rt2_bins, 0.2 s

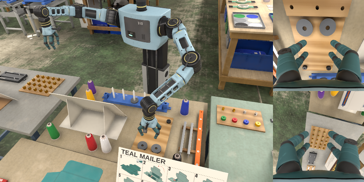R 435 -480 410, 0 0 -100, 86 51 0, 49, tips 19 -33 131, 19 33 131, -19 33 131, -19 -33 131. L 510 327 88, -1 -1 -100, 28 -96 1, 60, tips 19 38 131, 19 -38 131, -19 -38 131, -19 38 131. Base. Camera 1078 705 968, -61 -47 -64, -57 82 -7

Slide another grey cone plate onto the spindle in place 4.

0 128 128 128 128 128 128 142 128 128 128 128 128 128 128 128 128 128 128 128 139 153 123 128 129 139 117 128 128 128 128 128 128 128 128 128 128 128 128 128 128 128
